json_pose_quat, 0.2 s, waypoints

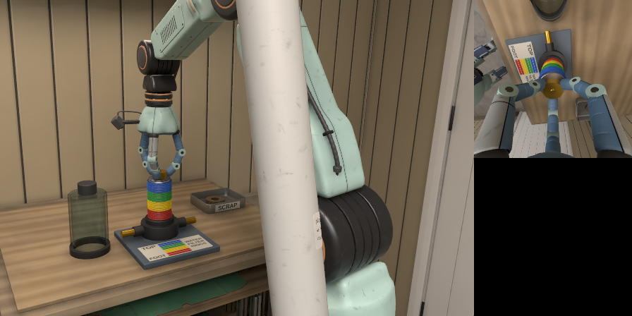R 442 -166 996, 1 -1 -100, 47 -88 1, 27, tips 0 -21 146, 18 11 146, -19 11 146. Base. Camera -232 549 1275, 53 -81 -24, -83 -55 4
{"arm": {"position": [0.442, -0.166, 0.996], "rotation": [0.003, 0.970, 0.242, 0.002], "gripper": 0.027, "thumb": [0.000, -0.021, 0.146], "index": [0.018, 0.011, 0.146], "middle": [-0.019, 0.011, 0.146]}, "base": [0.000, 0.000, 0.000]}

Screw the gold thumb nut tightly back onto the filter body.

{"arm": {"position": [0.441, -0.166, 0.997], "rotation": [0.004, 1.000, 0.003, 0.001], "gripper": 0.012, "thumb": [0.000, -0.007, 0.140], "index": [0.001, 0.002, 0.137], "middle": [-0.002, -0.002, 0.136]}}
